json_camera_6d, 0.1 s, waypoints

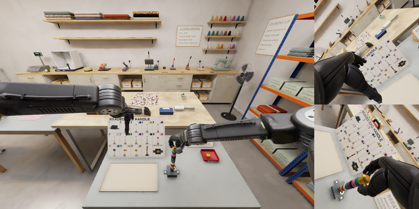R 95 236 559, 3 87 49, -52 -40 75, 32, tips 13 17 104, 20 62 105, 5 62 105, -8 34 54, -17 32 48. L -123 89 464, 0 86 51, 2 51 -86, 81, tips 13 10 103, 18 -89 104, 3 -90 105, -11 -90 102, -24 -88 86. Base. Camera 737, 0 -86 -51
{"right": {"position": [0.095, 0.236, 0.559], "rotation": [-0.853, 0.274, -0.444, -0.521, -0.404, 0.752], "gripper": 0.032, "thumb": [0.013, 0.017, 0.104], "index": [0.020, 0.062, 0.105], "middle": [0.005, 0.062, 0.105], "ring": [-0.008, 0.034, 0.054], "little": [-0.017, 0.032, 0.048]}, "left": {"position": [-0.123, 0.089, 0.464], "rotation": [1.000, -0.012, 0.019, 0.022, 0.507, -0.862], "gripper": 0.081, "thumb": [0.013, 0.010, 0.103], "index": [0.018, -0.089, 0.104], "middle": [0.003, -0.090, 0.105], "ring": [-0.011, -0.090, 0.102], "little": [-0.024, -0.088, 0.086]}, "base": [0.000, 0.000, 0.000]}

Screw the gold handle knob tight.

{"right": {"position": [0.095, 0.232, 0.561], "rotation": [-0.412, 0.466, -0.783, -0.911, -0.203, 0.359], "gripper": 0.032, "thumb": [0.013, 0.016, 0.104], "index": [0.020, 0.062, 0.105], "middle": [0.005, 0.061, 0.105], "ring": [-0.008, 0.034, 0.054], "little": [-0.017, 0.032, 0.049]}, "left": {"position": [-0.124, 0.089, 0.464], "rotation": [1.000, -0.013, 0.020, 0.024, 0.506, -0.862], "gripper": 0.081, "thumb": [0.013, 0.010, 0.103], "index": [0.018, -0.089, 0.104], "middle": [0.003, -0.090, 0.105], "ring": [-0.011, -0.090, 0.102], "little": [-0.024, -0.088, 0.086]}, "base": [0.001, 0.000, 0.000]}
